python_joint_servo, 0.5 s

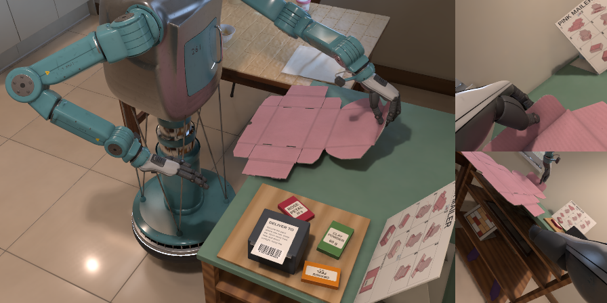R joints -65 39 19 132 32 -15 2, 219 -340 762, 17 5 -98, 95 26 17, 41, tips 57 92 68, 26 143 96, 4 153 102. L joints 75 -2 -55 50 19 -62 50, 716 14 933, 17 -10 -98, -99 -4 -16, 0, tips 16 -43 124, 22 -55 126, 3 -55 125. Torso joints 284. Base. Camera 832 -1138 1780, -36 66 -66, 89 46 -2
right.servo_j([-1.128, 0.687, 0.329, 2.304, 0.563, -0.254, 0.028])
right.gripper.move(0.041)
right.move_thumb(0.057, 0.092, 0.068)
right.move_index(0.026, 0.143, 0.096)
right.move_middle(0.004, 0.153, 0.102)
left.servo_j([1.313, -0.030, -0.952, 0.871, 0.340, -1.084, 0.865])
left.gripper.move(0.000)
left.move_thumb(0.016, -0.043, 0.124)
left.move_index(0.022, -0.055, 0.126)
left.move_middle(0.003, -0.055, 0.125)
torso.move(0.284)
base.move(0.000, 0.000, 0.000)

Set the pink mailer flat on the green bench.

right.servo_j([-1.127, 0.687, 0.328, 2.302, 0.563, -0.253, 0.028])
right.move_thumb(0.059, 0.092, 0.068)
left.servo_j([1.290, -0.034, -1.033, 0.816, 0.292, -0.954, 0.941])
left.move_thumb(0.020, -0.067, 0.113)
left.move_index(0.020, -0.033, 0.115)
left.move_middle(0.004, -0.044, 0.119)
